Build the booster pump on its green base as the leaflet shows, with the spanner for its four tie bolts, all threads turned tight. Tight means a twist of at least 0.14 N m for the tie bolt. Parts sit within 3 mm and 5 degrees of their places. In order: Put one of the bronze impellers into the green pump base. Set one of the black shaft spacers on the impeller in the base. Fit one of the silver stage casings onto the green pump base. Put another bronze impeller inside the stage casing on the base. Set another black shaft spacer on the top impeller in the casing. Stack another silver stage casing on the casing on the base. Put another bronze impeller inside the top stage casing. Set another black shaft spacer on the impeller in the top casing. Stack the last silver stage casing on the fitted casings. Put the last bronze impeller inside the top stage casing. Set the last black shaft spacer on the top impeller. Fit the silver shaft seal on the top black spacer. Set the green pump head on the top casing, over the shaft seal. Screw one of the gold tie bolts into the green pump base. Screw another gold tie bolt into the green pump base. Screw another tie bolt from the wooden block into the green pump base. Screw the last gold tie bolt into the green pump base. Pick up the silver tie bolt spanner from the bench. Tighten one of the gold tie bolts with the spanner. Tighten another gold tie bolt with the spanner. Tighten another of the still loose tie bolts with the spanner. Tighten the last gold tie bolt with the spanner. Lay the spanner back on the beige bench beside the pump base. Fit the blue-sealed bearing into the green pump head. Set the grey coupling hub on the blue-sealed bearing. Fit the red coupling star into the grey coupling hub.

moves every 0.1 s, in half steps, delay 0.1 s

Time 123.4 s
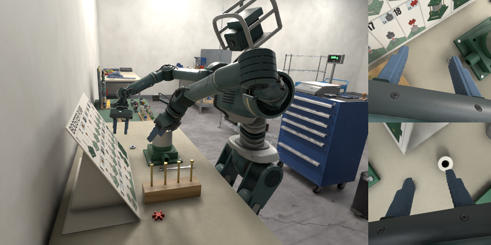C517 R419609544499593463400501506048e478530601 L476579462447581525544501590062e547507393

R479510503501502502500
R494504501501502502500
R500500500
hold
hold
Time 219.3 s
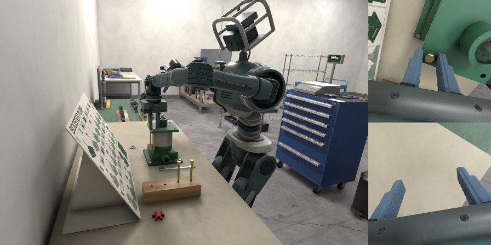C517 R463569641455587522545500589079e543552668 L470586506500600499583500556022e516518450

L500498500498394501500
L500500500500394500500e502486504
L500500500500396500500
L500500500500396500500e502480508
L500500500500396500500
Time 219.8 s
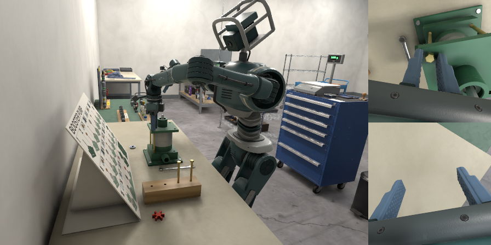C517 R463569641455587522545500589079e543552668 L470586506500600499500501600022e516514451

L500500500498394501500
L500500500498394501500
L500500500500396500500e502482508
L500500500500404500500
L500500500500414500500
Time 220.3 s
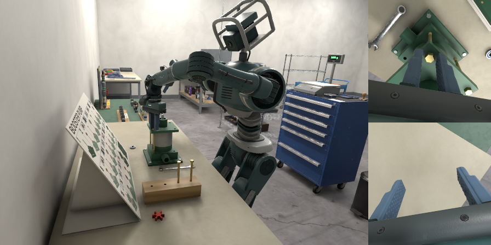C517 R463569641455587522545500589079e543552668 L470586506500600499418501557022e517509453

L500500500500440500500
L500500500500472500500
hold
hold
L500500500500500500478
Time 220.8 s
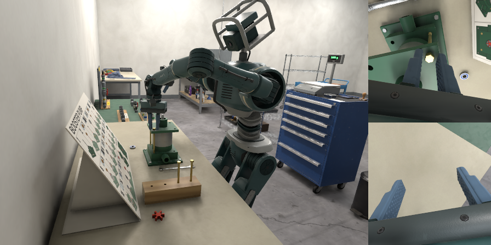C517 R463569641455587522545500589079e543552668 L470586506501600499401501515022e517508454

hold
hold
hold
L500500500500506500500
L500500500500532500500e502498499
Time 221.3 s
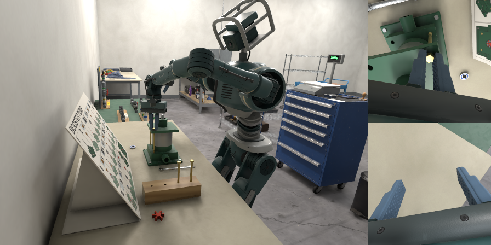C517 R463569641455587522545500589079e543552668 L470586506501600499401501514012e517508454

L500500500500560500500
L500500500500584500500
L500500500502598499500e499516489
L500500500502602499500
L500500500502604499500
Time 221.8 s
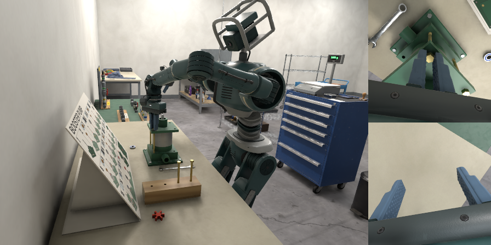C517 R463569641455587522545500589079e543552668 L470586506500600499426501567012e517510453

L500500500502606499500e500516491
L500500500502604499500
L500500500502604499500
L500500500502604499500e501512493
L502500499502606499500
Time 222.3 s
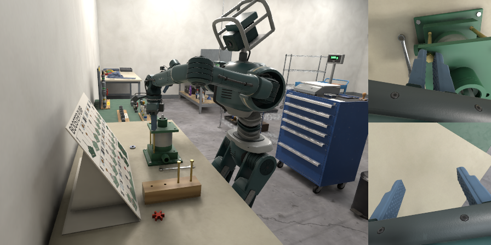C517 R463569641455587522545500589079e543552668 L470586506500600499514501599012e516515451

L502500499502606499500
L502500499502606499500e501512493
L500500500502604499500
L500500500502604499500
L500500500502604499500e499508498
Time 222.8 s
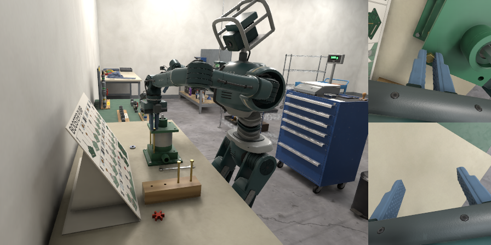C517 R463569641455587522545500589079e543552668 L470586506500600499590500544012e516518450

L500500500502604499500
L499500498500606500500
L499500498502606499500e499510498
L499500498502606499500
L499500498500604500500
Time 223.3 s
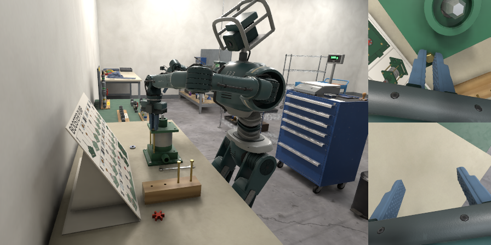C517 R463569641455587522545500589079e543552668 L470586506501600499586499450012e516521449

L499500498500606500500e501506497
L499500498502604499500
L499500498502604499500
L500500500502604499500e501506497
L500500500501602502500
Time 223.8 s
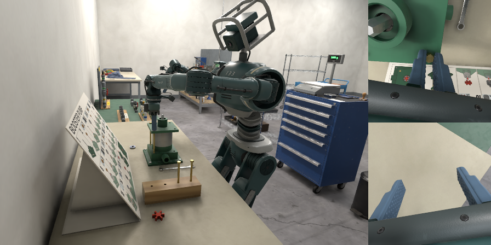C517 R463569641455587522545500589079e543552668 L470586506501600499507499400012e516524449

L500500500501592502500
L500500500502576499500e500500500
L500500500502546499500
hold
hold
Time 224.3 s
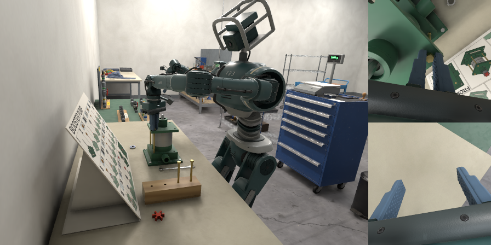C517 R463569641455587522545500589079e543552668 L470586506501600498438499422012e516524448

hold
L500500500500500500510
hold
hold
hold
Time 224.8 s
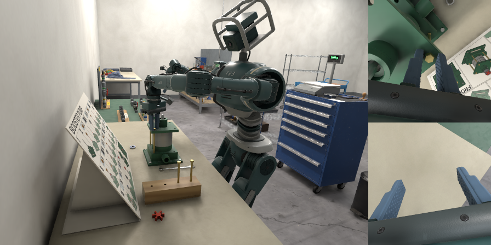C517 R463569641455587522545500589079e543552668 L470586506501600498437499422022e516524448

L500500500500482500500
L500500500500452500500
L500500500500426500500
L500500500500406500500e502492499
L500500500500396500500
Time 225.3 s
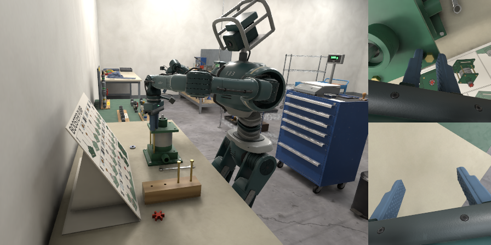C517 R463569641455587522545500589079e543552668 L470586506501600499473499404022e516524448

L500498500498392501500
L500500500498392501500e501488502
L500500500498392501500
L500500500500392500500
L500500500500392500500e501490502
